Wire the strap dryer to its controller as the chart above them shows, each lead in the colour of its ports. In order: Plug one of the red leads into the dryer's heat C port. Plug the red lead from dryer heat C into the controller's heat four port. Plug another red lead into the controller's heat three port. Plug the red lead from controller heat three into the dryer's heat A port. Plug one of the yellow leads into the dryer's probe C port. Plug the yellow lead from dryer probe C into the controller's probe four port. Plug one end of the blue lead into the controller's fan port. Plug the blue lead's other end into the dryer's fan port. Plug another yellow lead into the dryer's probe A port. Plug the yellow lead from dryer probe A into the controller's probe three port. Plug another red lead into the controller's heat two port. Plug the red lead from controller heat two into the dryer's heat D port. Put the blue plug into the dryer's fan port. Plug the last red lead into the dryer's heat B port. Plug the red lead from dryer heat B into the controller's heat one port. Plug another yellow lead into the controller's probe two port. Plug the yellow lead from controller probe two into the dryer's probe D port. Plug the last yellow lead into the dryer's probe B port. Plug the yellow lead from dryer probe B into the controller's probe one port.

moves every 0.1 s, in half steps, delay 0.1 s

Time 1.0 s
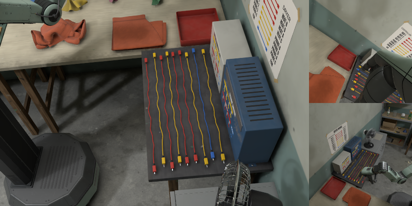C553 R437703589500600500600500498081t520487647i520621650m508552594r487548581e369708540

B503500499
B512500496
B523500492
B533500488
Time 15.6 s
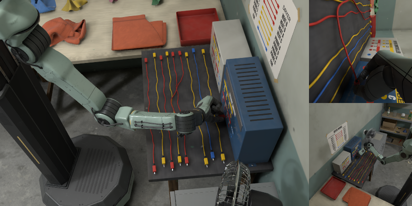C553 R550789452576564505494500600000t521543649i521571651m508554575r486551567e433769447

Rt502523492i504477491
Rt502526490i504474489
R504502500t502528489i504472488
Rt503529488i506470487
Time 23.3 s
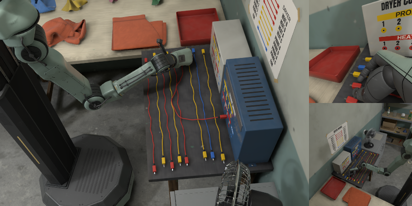C553 R512797556490568573599502512008t520537649i521576650m508552590r487548580e409783479

Rt499500500
hold
Rt498500500r501501500
Rt499502500i500498500
Rt499505500i501495500
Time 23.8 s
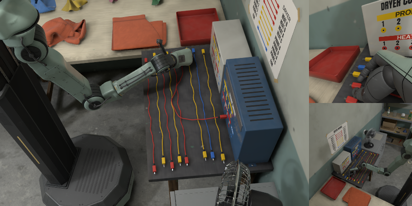C553 R512797556490567573599502512008t521537649i521575650m508552590r486548580e409783479

hold
Rt498505500i500494500
Rt498506500i500495500
Rt498504499i500496499
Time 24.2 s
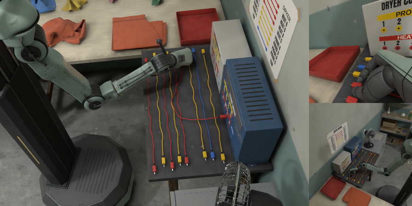C553 R511797556490568573599501512003t521540649i521571651m508552590r487549580e409783479

R499510502t499512496i502489496m500500497r500500498
Rt500520494i503481494m500499496r500500496
Rt500522493i503480493
Rm500500496r500500496
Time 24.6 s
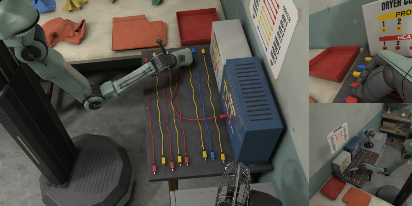C553 R512797556490568573599501513000t521541649i522569651m508552587r487549577e409783479

Rm500500496r500500497
Rm500500496r500500497
R499506502m500500496r500500497
R500496500
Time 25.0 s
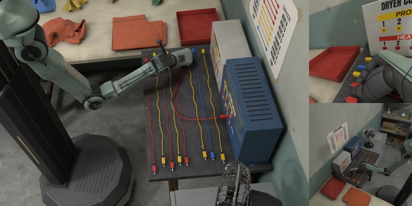C553 R512797556490567573599502513000t521541649i521568651m508552582r487549574e409783479

R500482500502502501500m500500496r500501497
R503470495502512501500t501518494i503483494r500501497
R506466490500524500500t500513496i502488496m500501497r500501497
R510468483500532500500t501512497i502489497m500501498r500501497
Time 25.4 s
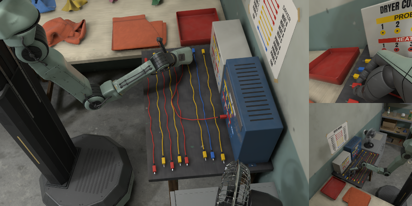C553 R512793555494567574600502506000t520541649i521569651m508552578r487550570e408783480

R513472478501536498500t501514496i502487496m500501498r500501498
R518480474499536497500t501515496i502485495m500501499r500501499
R521486468498538499500t501517495i503483494
R522492464500538500500t502519494i504481493
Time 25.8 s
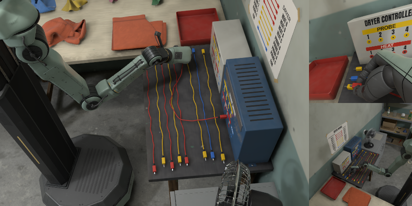C553 R517788550515567573598501479000t520542649i521569651m508553576r487551567e404784480

R524496461500536500500t502520493i504479492
R524498456498536499500
R524500456498538499500
R522502455500538500500i502480492
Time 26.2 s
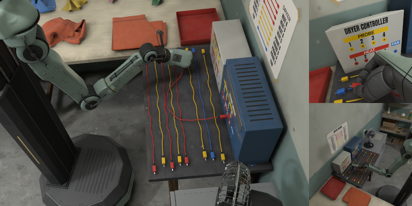C553 R523787540535567566588501452000t519542649i523569651m508554576r487551567e403785481

R523502453498538499500
R523502453498538499500
R521502454498536499500
R520502456498536499500
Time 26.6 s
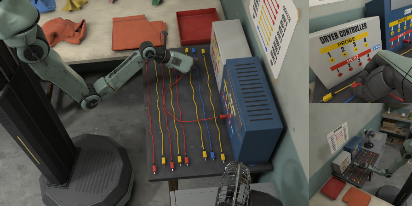C553 R529787529552567553571501429000t519542649i522569651m508554576r486551567e404784482

R519504458500538500500
R518504459500538500500t504520493
R518502462498538499500
R516502465497538501500
